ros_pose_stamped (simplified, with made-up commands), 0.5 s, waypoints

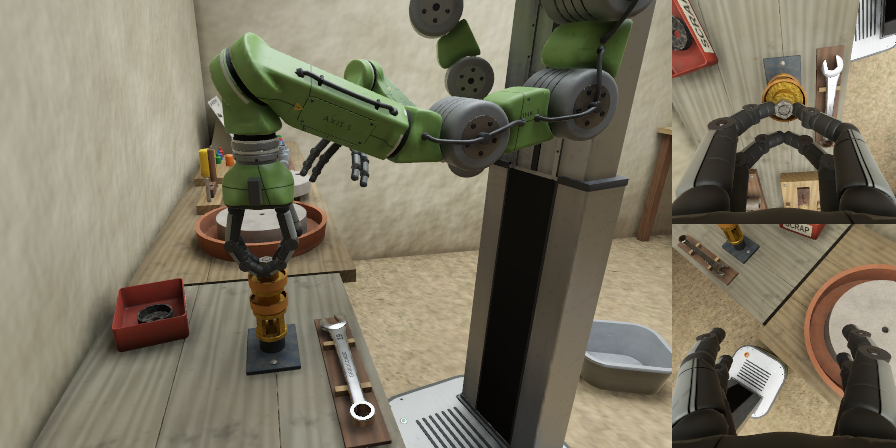R 329 -192 185, 46 34 -82, 50 -86 -9, 126, tips 18 -74 147, 18 74 147, -18 74 147, -18 -74 147. L 564 142 160, 0 0 -100, -95 32 0, 15, tips 18 14 146, 18 -16 147, -18 -5 143, -18 6 143. Base. Camera 670 680 425, -35 -87 -36, -93 37 -1
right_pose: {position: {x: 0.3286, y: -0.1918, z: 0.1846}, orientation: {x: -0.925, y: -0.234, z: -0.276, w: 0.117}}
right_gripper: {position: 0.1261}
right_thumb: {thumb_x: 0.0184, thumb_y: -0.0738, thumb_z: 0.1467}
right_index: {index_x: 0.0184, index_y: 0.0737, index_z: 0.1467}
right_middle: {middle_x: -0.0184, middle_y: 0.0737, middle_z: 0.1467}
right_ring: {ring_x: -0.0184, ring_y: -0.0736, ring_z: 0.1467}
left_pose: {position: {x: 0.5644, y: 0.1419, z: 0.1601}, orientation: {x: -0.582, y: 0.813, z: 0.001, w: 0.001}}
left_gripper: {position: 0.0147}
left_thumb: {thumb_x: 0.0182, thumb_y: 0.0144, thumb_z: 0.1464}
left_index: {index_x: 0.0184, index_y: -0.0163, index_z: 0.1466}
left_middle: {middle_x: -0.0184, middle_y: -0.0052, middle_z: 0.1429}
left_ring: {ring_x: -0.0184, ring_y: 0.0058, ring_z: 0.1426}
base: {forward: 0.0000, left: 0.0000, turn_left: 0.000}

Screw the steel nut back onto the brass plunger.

right_pose: {position: {x: 0.3284, y: -0.1921, z: 0.1846}, orientation: {x: -0.925, y: -0.234, z: -0.276, w: 0.117}}
left_pose: {position: {x: 0.5754, y: 0.1263, z: 0.1594}, orientation: {x: -0.052, y: 0.999, z: -0.001, w: 0.001}}
left_gripper: {position: 0.0004}
left_thumb: {thumb_x: 0.0182, thumb_y: -0.0013, thumb_z: 0.1394}
left_index: {index_x: 0.0184, index_y: 0.0087, index_z: 0.1356}
left_middle: {middle_x: -0.0184, middle_y: 0.0072, middle_z: 0.1365}
left_ring: {ring_x: -0.0184, ring_y: -0.0068, ring_z: 0.1364}
